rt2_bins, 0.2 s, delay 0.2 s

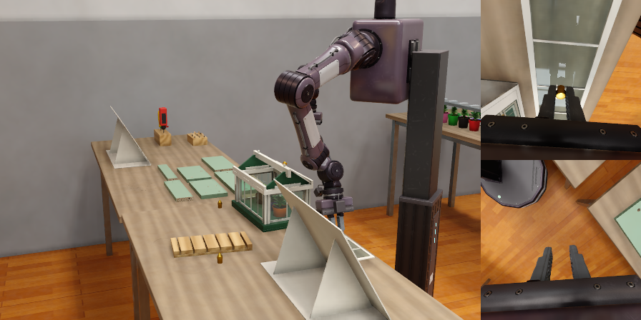R 416 -199 212, 0 0 -100, 97 24 0, 26. L 60 342 45, -24 19 -95, -64 -77 1, 14. Base. Camera -529 1904 732, 50 -83 -26, -86 -52 -1

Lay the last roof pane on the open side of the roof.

0 128 128 128 128 128 128 195 131 112 162 119 135 129 254 128 128 128
